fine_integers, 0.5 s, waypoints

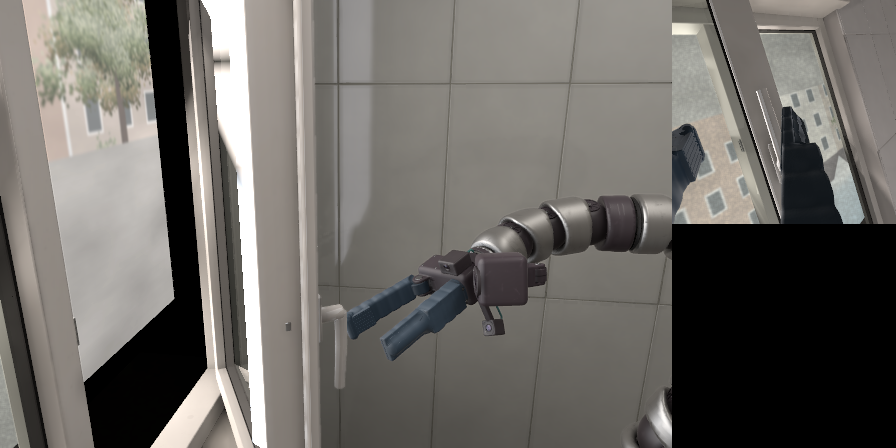R 345 -261 1275, 94 -14 -30, 19 97 15, 80. Camera 847 110 1622, -70 -65 -28, -68 73 -1
34492,-26147,127520,2836,18571,55,8035

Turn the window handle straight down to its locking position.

done
